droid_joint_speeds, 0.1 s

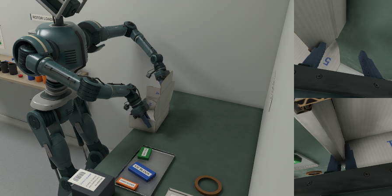R joints 73 2 -109 83 38 -69 97, 498 66 845, 57 5 -82, -6 100 1, 9. L joints 91 79 -118 105 95 -24 14, 488 347 925, 55 -37 -75, 17 93 -34, 75. Torso joints 445. Base. Camera 984 -1062 1592, -37 82 -44, 91 42 3

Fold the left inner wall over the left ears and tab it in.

[0.01, 0.00, 0.00, 0.00, 0.01, 0.00, -0.01, 0.93, -0.04, -0.24, -0.01, 0.14, -0.74, 0.02, 0.91, 0.28, -0.004, 0.000, 0.000, 0.00]
